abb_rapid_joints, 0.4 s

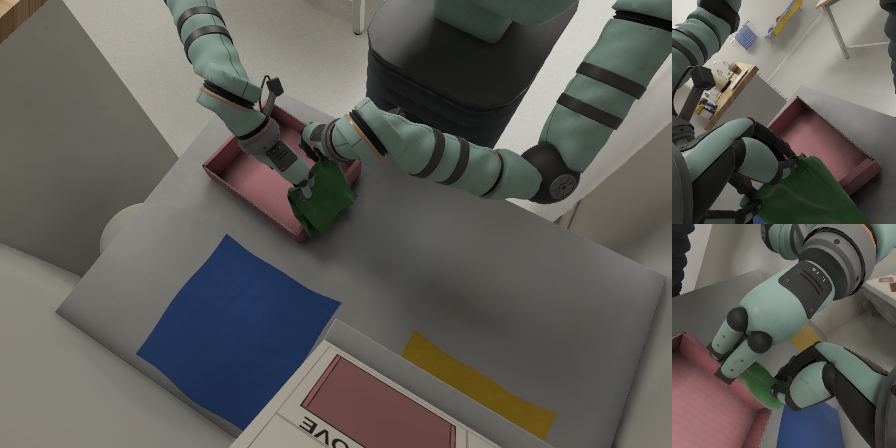R joints 57 47 -59 98 104 -65 -11, 454 -72 941, 0 1 -100, 15 99 1, 0, tips 13 35 102, 17 47 105, 4 48 104. L joints 44 12 -41 98 86 -97 3, 384 -72 940, 0 0 -100, 1 100 0, 0, tips 14 -36 103, 18 -47 105, 4 -47 104. Torso joints 315. Base. Camera 674 181 1598, -28 -23 -93, -57 82 -3
T_ROB_R: MoveAbsJ [56.9,46.7,-59.1,98.1,103.6,-64.7,-11.3], vmax, fine, tool0;
T_ROB_R: g_MoveTo 0.0;
T_ROB_R: Set_thumb [13.5,34.8,102.4];
T_ROB_R: Set_index [17.2,46.7,104.6];
T_ROB_R: Set_middle [3.7,47.7,103.9];
T_ROB_L: MoveAbsJ [44.0,12.2,-41.4,97.7,86.4,-97.4,3.4], vmax, fine, tool0;
T_ROB_L: g_MoveTo 0.0;
T_ROB_L: Set_thumb [13.6,-35.6,102.6];
T_ROB_L: Set_index [18.2,-47.2,104.6];
T_ROB_L: Set_middle [4.1,-47.4,103.8];
Set_torso [314.6];
Set_base [0.0,0.0,0.0];

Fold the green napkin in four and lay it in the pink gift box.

T_ROB_R: MoveAbsJ [52.6,51.0,-57.2,97.9,106.6,-64.2,-18.4], vmax, fine, tool0;
T_ROB_R: Set_thumb [13.8,45.1,98.2];
T_ROB_R: Set_index [17.2,39.0,101.1];
T_ROB_R: Set_middle [3.7,45.4,102.9];
T_ROB_L: MoveAbsJ [49.5,10.5,-49.7,90.9,83.0,-86.1,2.3], vmax, fine, tool0;
T_ROB_L: g_MoveTo 0.5;
T_ROB_L: Set_thumb [14.6,-45.7,98.5];
T_ROB_L: Set_index [17.5,-39.5,101.0];
T_ROB_L: Set_middle [4.1,-44.9,102.7];
